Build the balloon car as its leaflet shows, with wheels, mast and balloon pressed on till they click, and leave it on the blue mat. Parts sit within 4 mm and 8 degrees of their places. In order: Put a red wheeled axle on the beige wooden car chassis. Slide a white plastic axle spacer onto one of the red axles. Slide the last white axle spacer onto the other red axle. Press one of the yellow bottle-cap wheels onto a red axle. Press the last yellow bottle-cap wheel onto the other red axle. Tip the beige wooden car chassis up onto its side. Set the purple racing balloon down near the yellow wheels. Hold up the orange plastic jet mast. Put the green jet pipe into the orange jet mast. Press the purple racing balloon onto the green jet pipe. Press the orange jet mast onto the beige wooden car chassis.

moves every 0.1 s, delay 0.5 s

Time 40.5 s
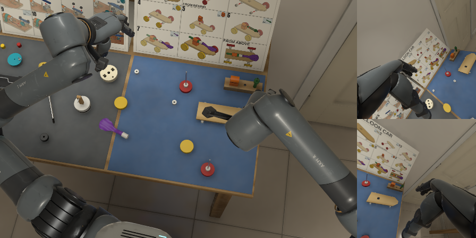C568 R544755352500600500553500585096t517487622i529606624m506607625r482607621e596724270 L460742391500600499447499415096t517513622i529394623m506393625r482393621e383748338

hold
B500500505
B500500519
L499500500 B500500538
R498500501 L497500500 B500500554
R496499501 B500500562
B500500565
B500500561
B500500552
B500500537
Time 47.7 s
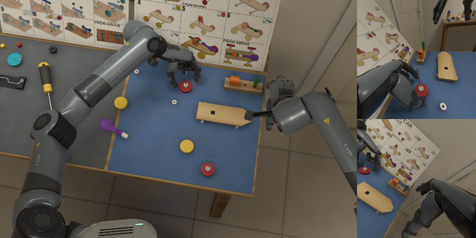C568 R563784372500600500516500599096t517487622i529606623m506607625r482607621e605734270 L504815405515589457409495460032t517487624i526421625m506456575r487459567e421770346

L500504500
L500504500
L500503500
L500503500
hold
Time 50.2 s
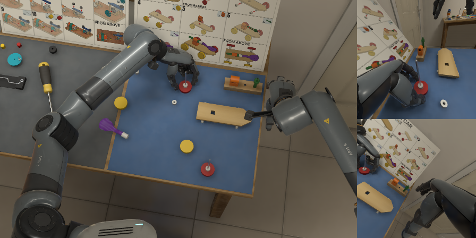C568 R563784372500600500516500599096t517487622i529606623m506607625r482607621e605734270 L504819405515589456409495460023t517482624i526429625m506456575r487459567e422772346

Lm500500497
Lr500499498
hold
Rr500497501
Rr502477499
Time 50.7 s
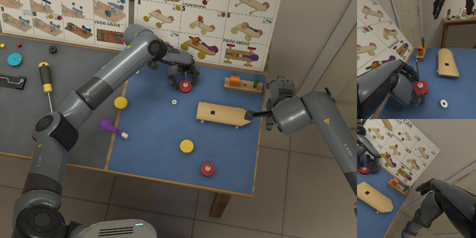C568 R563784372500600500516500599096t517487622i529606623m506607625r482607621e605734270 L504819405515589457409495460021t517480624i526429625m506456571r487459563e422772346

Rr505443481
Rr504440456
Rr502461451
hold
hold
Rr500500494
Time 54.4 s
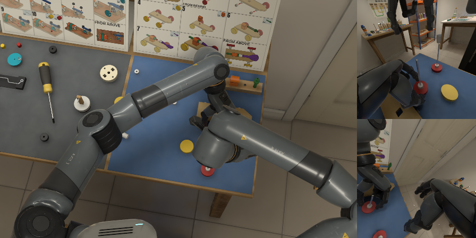C568 R540784341500600500590500544079t517499624i528594625m506595625r487540567e596729290 L525816364470589465420496559022t518481623i526429625m506456568r487458561e452765345

L500503500
L500502500
L500502500
L500502500
L500500500
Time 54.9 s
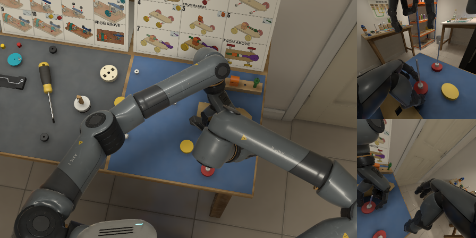C568 R540784341500600500590500544079t517499624i528594625m506595625r487540567e596729290 L525818364470588463420497559022t518481623i526429625m506456568r487458561e453765344

Li499505499
hold
hold
hold
hold
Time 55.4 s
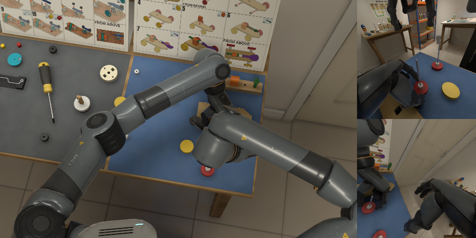C568 R540784341500600500590500544079t517499624i528594625m506595625r487540567e596729290 L525819364470588463420497559022t518481623i526429625m506456568r487458561e454765344

hold
Lt500498500i500502500
Lt500501500i500499500
hold
Lt500502500i500498500
Lt500503500i500498500
Lt500504500i500497500
Lt500507500i501494500m500500503r500501502
Lt499506500m500500505r500501504
Lt499503500i500496500m500500505r500501505
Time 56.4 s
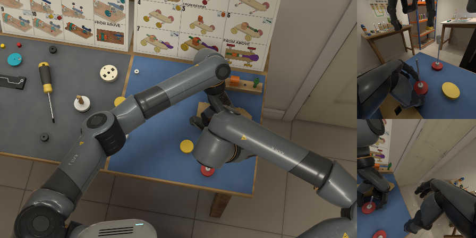C568 R540784341500600500590500544079t517499624i528594625m506595625r487540567e596729290 L525819364470588463420497559023t518482623i526429625m506456568r487458561e454765344

Lt499499500
L500496499m500500502r500500502
L500491499t499498500
L499483500t500499500
L499473500501500499500
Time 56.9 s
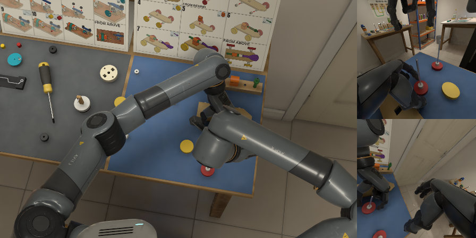C568 R540784341500600500590500544079t517499624i528594625m506595625r487540567e596729290 L525819364470588463420497559032t518488623i526422625m506456571r487459563e454765344

L498463501503501497500
L496455501504502495500
R499501502500499500500 L493451503506502493500
R498504506500497500500e498497502 L490451506507502491500e476485510
R497508512500494500500e497493503 L484455512507502491500
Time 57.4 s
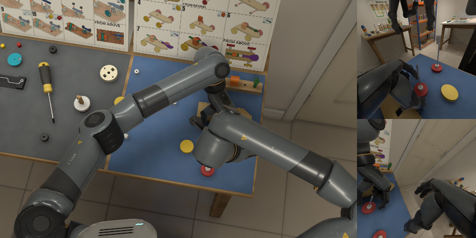C568 R540784341500600500590500544079t517499624i528594625m506595625r487540567e596729290 L525815364470588463420497559032t517487623i526421625m506456574r487460566e452764345

R496511519500490500500e497496504 L477460518508503491500
R494514525500484500500 L471471524508503490500
R493517528500479500500 L466484529508503490500
R493519530501476500500 L464495531507503492500
R493518530501474500500e502513499 L466502530506502493500
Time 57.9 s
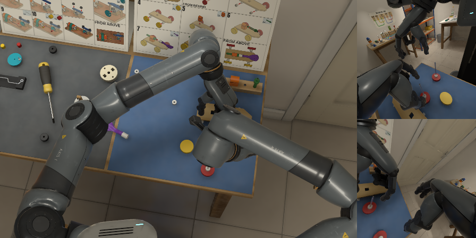C568 R540785342500600499589501546079t517499624i528594625m506595625r487540567e596729290 L522792366479594473421500562032t517487623i526421625m506456574r487460566e442759349

R494519530500473501500 L471507525505501495500
R494520530501472501500 L478511519503501496500
R494520529501474501500 L486511512502501498500
R494520528501478501500 L493511506502501499500
R495519525501482501500 L498507502
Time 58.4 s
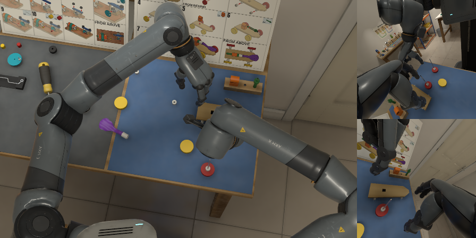C568 R537793355500600499570500571079t517499624i528594625m506595625r487540567e595730292 L507779380495599489425504566032t517487623i526421625m506456574r487460566e427755352

R496518519501487500500
R498516512501492500500 L500501500
R499513505
R500508501
hold
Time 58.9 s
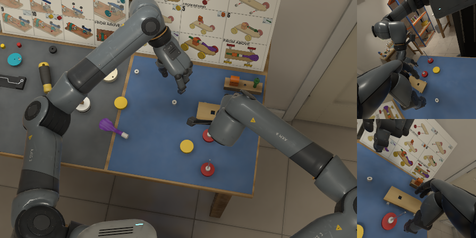C568 R533803371500600499529501596079t517499624i528594625m506595625r487540567e595737293 L496784389502600495427505568032t517487623i526421625m506456574r487460566e420758351

hold
Rt500502500
Rt502513500
hold
R500500499
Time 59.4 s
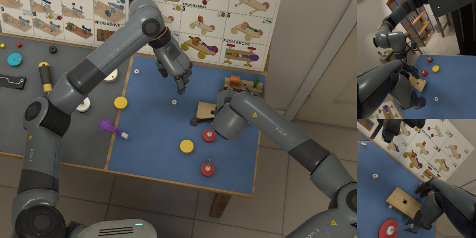C568 R532811377500600500516500599079t517499624i528594625m506595625r487540567e594741295 L496785389502600495427505568032t517487623i526421625m506456574r487460566e420758350

hold
R500500500t500501500
hold
hold
hold
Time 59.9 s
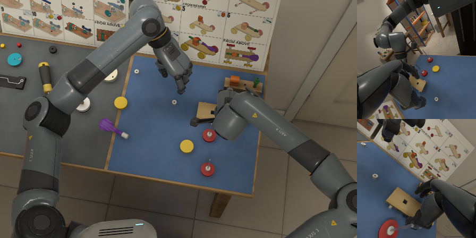C568 R532811377500600500516500599068t519510624i528594625m506595625r487540567e594741295 L496785389502600495427505568032t517487623i526421625m506456574r487460566e420758350

hold
R500502500
R500505499
R500507499
R500507499499499501500
R500508500
R500510500500500500500
R499508500
R500504500
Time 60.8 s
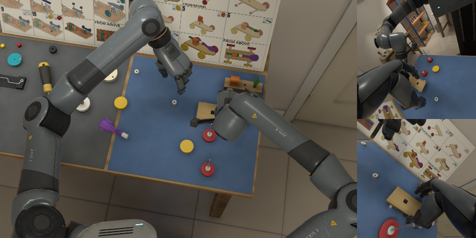C568 R532812377500600500516500599066t519512624i528594625m506595625r487540567e594741295 L496785389502600495427505568032t517487623i526421625m506456574r487460566e420758350

R500502500
hold
R500501499
hold
R500500500
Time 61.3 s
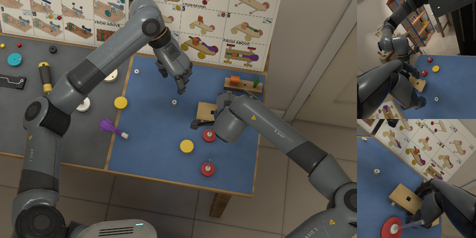C568 R532817377499600499516501599066t519512624i528594625m506595625r487540567e593743296 L496785389502600495427505568032t517487623i526421625m506456574r487460566e420758350

hold
Rt498506500
Rt497516500
Rt498520499
Rt500522496
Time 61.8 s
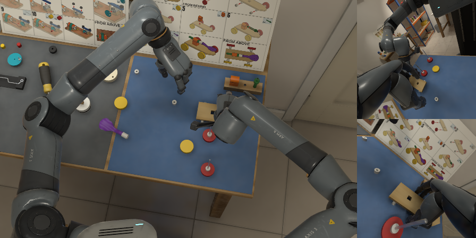C568 R532818377499600499516501599066t519512624i528594625m506595625r487540567e593744296 L496785389502600495427505568032t517487623i526421625m506456574r487460566e420758350

Rt502522495
Rt502522494
Rt502521494
Rt502521493
Rt502520493
hold
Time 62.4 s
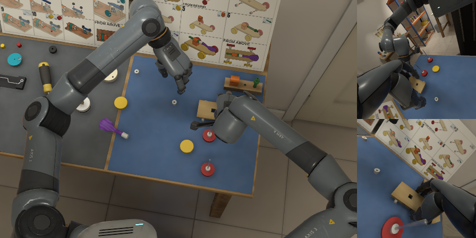C568 R532818377499600499516501599053t516527623i528596625m506596625r487540567e593744296 L496785389502600495427505568032t517487623i526421625m506456574r487460566e420758350

Rt504519494i499491502
hold
hold
hold
Lt500503501i500496501
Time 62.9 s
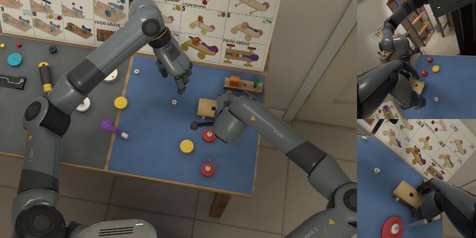C568 R532818377499600499516501599051t515535622i529602623m506603624r487540567e593744296 L496785389502600495427505568032t517487623i526421625m506456574r487460566e420758350

Lt500510501i501487501
Lt500519500i502479500
Lt500521498i502479498
Lt500516497
hold
hold
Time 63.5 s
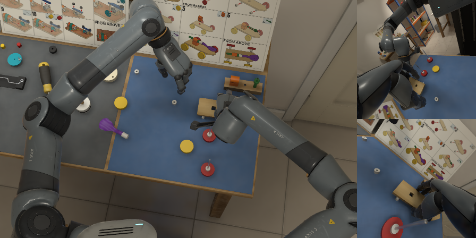C568 R532818377499600499516501599051t516536623i529603623m506603624r487540567e593744296 L496785389502600495427505568033t517488624i527420625m506456574r487460566e420758350

hold
hold
hold
hold
R500499500 Lt500498501i500501500
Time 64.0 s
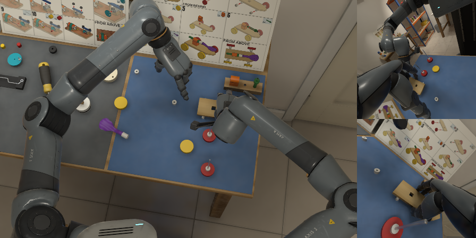C568 R532818377499600499516501599051t516536623i529603623m506603624r487540567e593744296 L496785389502600495427505568069t517512622i529396624m506456574r487460566e420758350

R500494500 Lt500487502i499506501
R500488500499501500500 Lt500483500i499511501
R500482500497503503500 Lt500484496i499509499
R501477500494506508500 Lt501488490
R502473499490511513500 Lt501488486i500506493
R502471499487515516500 Lt500489489i499510487
R502472498485516518500 Lt500490493i500512485
R502474497483517520500 Lt500491498i500510490
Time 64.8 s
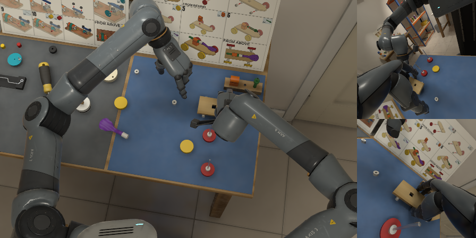C568 R532814377499600498517502599051t516536623i529603623m506603624r487540567e593743296 L496785389502600495427505568051t517499623i528406627m506456574r487460566e420758350

R502477495483518521500 Lt500494499i499510496
R501478493483518521500
R501479491483517520500 Li500505500
R501481490483517520500 Li500504500
R500483488483518521500
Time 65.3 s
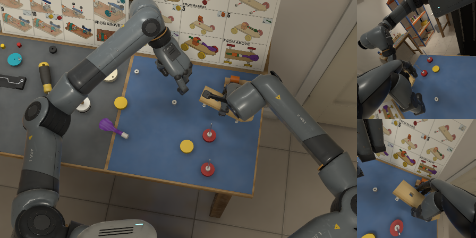C568 R532799376469593480536530588051t516536623i529603623m506603624r487540567e595740294 L496785389502600495427505568025t517481608i527422611m506456574r487460566e420758350

R499484485483518521500 Lt500498500
R498486482484518520500 Lt500500499i500502499
R497488479484518520500 Lt500497499i500504498m500500497r500500498
R496489477483517520500 Lt500501500i500501500m500500501r500500501
R495491475484517520500 Lt500498500i500502500m500500499r500500499
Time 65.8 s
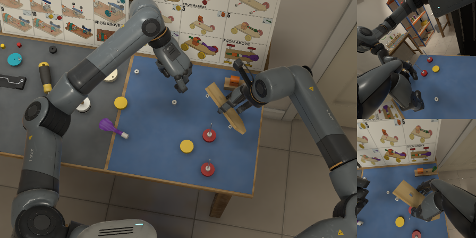C568 R531787371429565472541570558051t516536623i529603623m506603624r487540567e596742291 L496785389502600495427505568016t517476607i526432609m506456574r487460566e420758350

R494492474485515518500 Lt500500501i500498501m500500502r500500501
R494493474487513516500
R494497477490511513500e506497473
R495501482493508510500e504497479
R497506490496504505500e502499489
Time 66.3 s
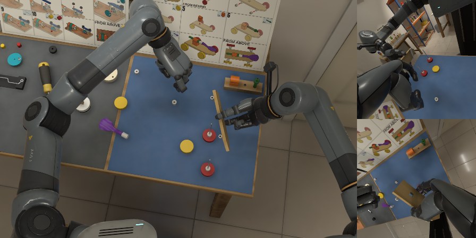C568 R528778361404525487523595520051t516536623i529603623m506603624r487540567e602745280 L496785389502600495427505568012t517475607i526435608m506456574r487460566e420758350

R499510496
hold
R500502500500499501500
hold
R500500500500500500500
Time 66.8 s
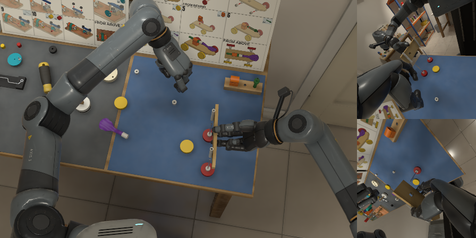C568 R525776350400501506501600498051t516536623i529603623m506603624r487540567e606745265 L496785389502600495427505568013t517474608i526434609m506456575r487460566e420757350

hold
R500502500
R501503500501499499500
R501503500
R500503500
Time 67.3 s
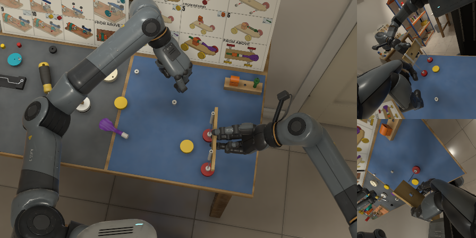C568 R525778350400500506500600497051t516536623i529603623m506603624r487540567e606746264 L496785389502600495427505568013t517474608i526434609m506456575r487460566e420758350

R500503499501499500500
R501503499
R500504500
R500504500
R500503500
R500503500
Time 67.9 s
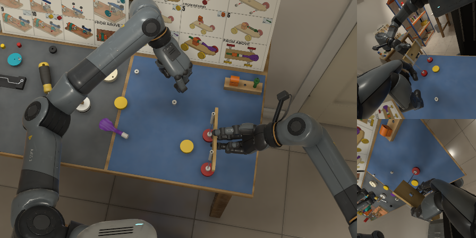C568 R526780350400501505500600498051t516536623i529603623m506603624r487540567e606747264 L496785389502600495427505568013t517474608i526434609m506456575r487460566e420758350

R500504500
R500504500
R500504500
R500504500
R500504500
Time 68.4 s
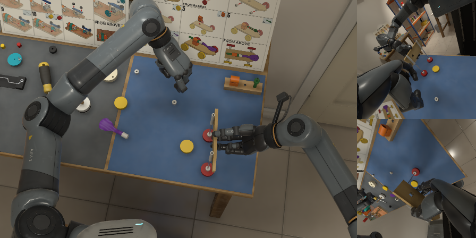C568 R526781350400500504500600499051t516536623i529603623m506603624r487540567e606748264 L496785389502600495427505568013t517474608i526434609m506456575r487460566e420758350

R500504500
hold
R500501500
hold
hold
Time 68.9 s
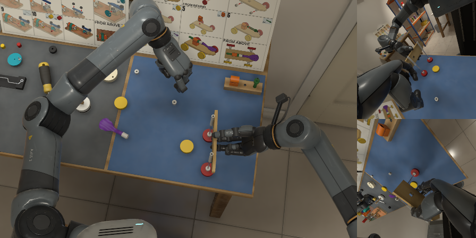C568 R526784350400501504500600499051t516536623i529603623m506603624r487540567e606749264 L496785389502600495427505568013t517474608i526434609m506456575r487460566e420758350

R500505499
R499512499
R499519500
R500523500
R500525500
R500525500
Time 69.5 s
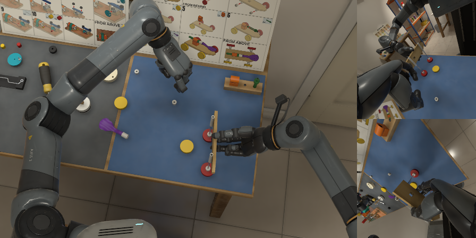C568 R526785350400501504501600499051t516536623i529603623m506603624r487540567e606749264 L496785389502600495427505568013t517474608i526434609m506456575r487460566e420758350

R500520499
R500513499
R500509500
R500506500
hold
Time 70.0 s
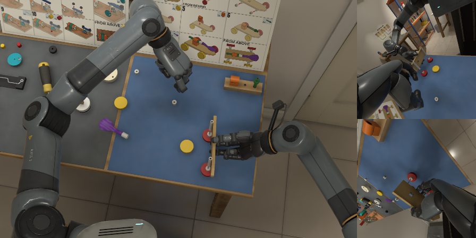C568 R526795350400500504500600499051t516536623i529603623m506603624r487540567e605754265 L496785389502600495427505568013t517474608i526434609m506456575r487460566e420758350

hold
hold
L500505500500498500500
L500511500500496500500
L500518500500492500500
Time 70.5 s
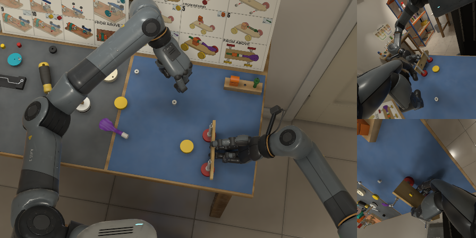C568 R526803349400501504501600499051t516536623i529603623m506603624r487540567e604757265 L496785389502600495427505568013t517474608i526434609m506456575r487460566e420758350

L500525500500488500500
L500533500500483500500
L500537500500479500500e478520489
Re501497500 L501537500500478500500e478519487
L501535500500480500500e482518487
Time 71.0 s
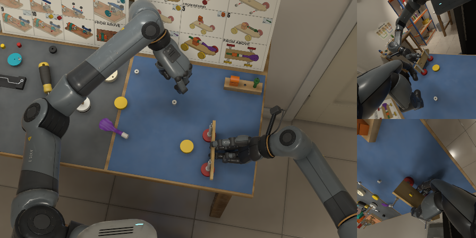C568 R526803349400501504501600499051t516536623i529603623m506603624r487540567e604757265 L496788389502600495424505565013t517474608i526434609m506456575r487460566e419760350

L501531500500485499500
L500527500500490499500
L500520500501494500500
L500513500
L500506500
